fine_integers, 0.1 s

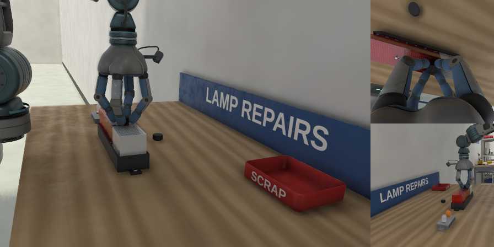R 465 -111 949, 0 -1 -100, -43 -90 1, 23, tips 0 -22 158, 21 0 158, 0 21 158, -21 0 158. Base. Camera 340 -815 1130, 36 90 -27, 93 -36 5
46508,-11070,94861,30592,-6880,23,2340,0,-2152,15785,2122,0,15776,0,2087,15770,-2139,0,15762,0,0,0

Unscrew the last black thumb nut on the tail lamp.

46506,-11065,94953,31368,1548,-70,590,0,-52,14585,-778,0,13976,0,-813,13970,861,0,13962,4,-1,-4
